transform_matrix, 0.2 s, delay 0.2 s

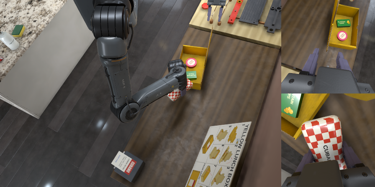R 239 -162 924, 5 -4 -100, 58 -81 6, 67. L 454 213 1043, -13 -58 -80, -97 25 -2, 47. Base. Camera 230 -734 2015, -17 45 -88, 98 3 -17
right matrix: 0.813 0.580 0.047 0.239 0.582 -0.812 -0.041 -0.162 0.015 0.061 -0.998 0.924; gripper: 0.067
left matrix: -0.209 -0.969 -0.133 0.454 -0.773 0.247 -0.585 0.213 0.599 -0.019 -0.800 1.043; gripper: 0.047
base: 0.000 0.000 0.000

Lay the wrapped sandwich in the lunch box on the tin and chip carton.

right matrix: 0.607 0.791 0.074 0.278 0.794 -0.606 -0.037 -0.081 0.015 0.081 -0.997 0.922
left matrix: -0.209 -0.969 -0.133 0.454 -0.772 0.247 -0.585 0.214 0.600 -0.019 -0.800 1.043
